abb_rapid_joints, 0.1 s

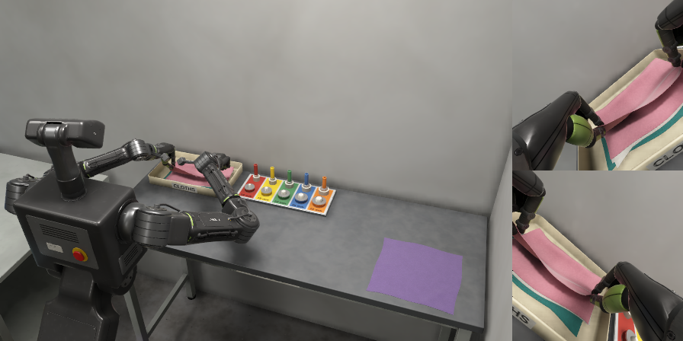R joints 55 31 -55 95 24 -65 45, 626 -121 55, 28 4 -96, 95 14 28, 0, tips 15 41 125, 17 53 126, 7 45 63, -10 43 56, -22 42 51. L joints 59 26 -62 92 22 -67 53, 628 80 58, 29 -4 -96, -95 12 -29, 0, tips 14 -36 124, 17 -47 124, 7 -45 63, -10 -43 56, -22 -42 51. Torso joints 390. Base. Camera -790 -872 1172, 76 32 -57, 35 -93 -5
T_ROB_R: MoveAbsJ [55.1,30.8,-55.4,94.5,24.1,-65.4,45.5], vmax, fine, tool0;
T_ROB_R: g_MoveTo 0.0;
T_ROB_R: Set_thumb [15.1,40.9,124.9];
T_ROB_R: Set_index [17.5,53.2,126.2];
T_ROB_R: Set_middle [6.5,45.0,62.9];
T_ROB_R: Set_ring [-9.7,42.6,55.9];
T_ROB_R: Set_little [-21.8,41.9,50.9];
T_ROB_L: MoveAbsJ [59.4,26.2,-61.7,92.3,21.5,-67.2,52.8], vmax, fine, tool0;
T_ROB_L: g_MoveTo 0.0;
T_ROB_L: Set_thumb [14.5,-35.9,124.2];
T_ROB_L: Set_index [17.3,-47.0,124.2];
T_ROB_L: Set_middle [6.6,-45.0,62.6];
T_ROB_L: Set_ring [-9.8,-42.5,55.9];
T_ROB_L: Set_little [-21.9,-41.5,50.9];
Set_torso [390.0];
Set_base [0.0,0.0,0.0];

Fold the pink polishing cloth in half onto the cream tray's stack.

T_ROB_R: MoveAbsJ [55.1,31.5,-56.5,95.6,24.9,-66.3,46.3], vmax, fine, tool0;
T_ROB_R: Set_thumb [16.8,57.9,119.1];
T_ROB_R: Set_index [19.6,35.6,119.0];
T_ROB_R: Set_middle [6.6,45.0,62.8];
T_ROB_R: Set_ring [-10.6,42.4,55.9];
T_ROB_R: Set_little [-21.5,41.9,51.3];
T_ROB_L: MoveAbsJ [58.7,26.6,-61.9,93.4,22.0,-68.2,53.0], vmax, fine, tool0;
T_ROB_L: Set_thumb [16.3,-51.4,119.1];
T_ROB_L: Set_index [20.1,-33.5,117.5];
T_ROB_L: Set_middle [6.6,-45.0,62.5];
T_ROB_L: Set_ring [-9.9,-42.3,55.9];
T_ROB_L: Set_little [-21.5,-41.5,50.9];
Set_base [-0.2,-0.2,0.0];
